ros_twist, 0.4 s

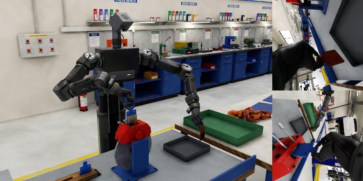R 562 -142 1121, 53 18 -83, -18 98 10, 8, tips 15 25 104, 14 54 105, 5 38 53, -8 36 47, -18 35 43. L 592 312 930, 66 30 -68, -41 91 0, 8, tips 13 -25 104, 13 -54 105, 6 -37 53, -9 -36 47, -18 -35 43. Base. Camera 1657 -660 1526, -87 43 -25, 45 89 -2

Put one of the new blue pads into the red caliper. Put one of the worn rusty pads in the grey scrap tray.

right_twist: {linear: {x: 0.006, y: -0.006, z: -0.018}, angular: {x: 0.01, y: 0.00, z: 0.04}}
right_gripper: {position: 0.000}
right_thumb: {thumb_x: 0.000, thumb_y: 0.000, thumb_z: 0.000}
right_index: {index_x: 0.000, index_y: 0.000, index_z: 0.000}
right_middle: {middle_x: 0.000, middle_y: 0.000, middle_z: 0.000}
right_ring: {ring_x: 0.000, ring_y: 0.000, ring_z: 0.000}
right_little: {little_x: 0.000, little_y: 0.000, little_z: 0.000}
left_twist: {linear: {x: 0.000, y: 0.000, z: 0.000}, angular: {x: 0.00, y: 0.00, z: 0.00}}
left_gripper: {position: 0.000}
left_thumb: {thumb_x: 0.000, thumb_y: 0.000, thumb_z: 0.000}
left_index: {index_x: 0.000, index_y: 0.000, index_z: 0.000}
left_middle: {middle_x: 0.000, middle_y: 0.000, middle_z: 0.000}
left_ring: {ring_x: 0.000, ring_y: 0.000, ring_z: 0.000}
left_little: {little_x: 0.000, little_y: 0.000, little_z: 0.000}
cmd_vel: {linear: {x: 0.000, y: 0.000}, angular: {z: 0.000}}
